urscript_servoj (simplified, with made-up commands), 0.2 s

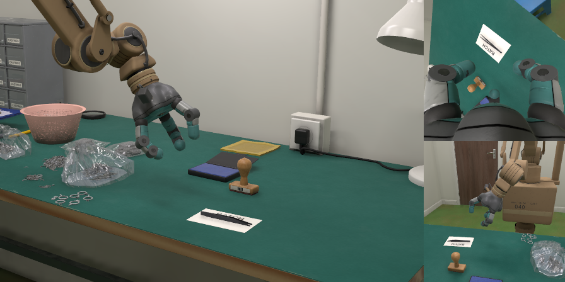R joints 9 49 141 -33 82 -101, 620 -210 143, 5 -56 -83, -6 83 -56, 69, tips 0 -45 119, 39 22 118, -39 22 119. Torso joints 99. Camera -385 -984 464, 80 55 -24, 57 -82 1
servoj([0.1530, 0.8543, 2.4596, -0.5815, 1.4387, -1.7604])
rq_move(123)
set_thumb([0.000, -0.045, 0.119])
set_index([0.039, 0.022, 0.118])
set_middle([-0.039, 0.022, 0.119])
set_torso([0.099])

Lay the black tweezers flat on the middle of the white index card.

servoj([0.1394, 0.8352, 2.4462, -0.5807, 1.4490, -1.7551])
rq_move(121)
set_middle([-0.039, 0.022, 0.118])
